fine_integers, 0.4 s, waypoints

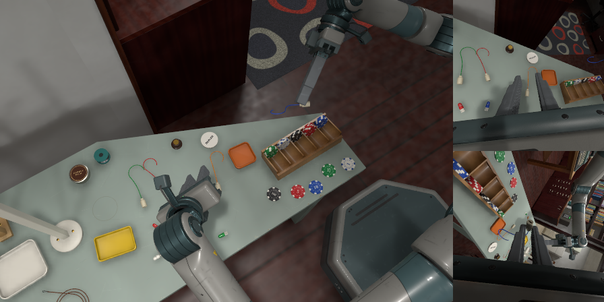R 507 306 187, -48 75 -46, -39 28 88, 13. L 484 619 148, 53 -40 -75, -8 -90 43, 30. Camera 218 704 1007, 31 -19 -93, -53 -85 0
50735,30643,18703,9206,-23459,-15087,1276,48439,61946,14826,25837,695,7732,3003

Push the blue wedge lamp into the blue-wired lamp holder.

50740,30649,18725,9189,-23461,-15096,0,45362,70384,4673,28193,-5820,8962,3003
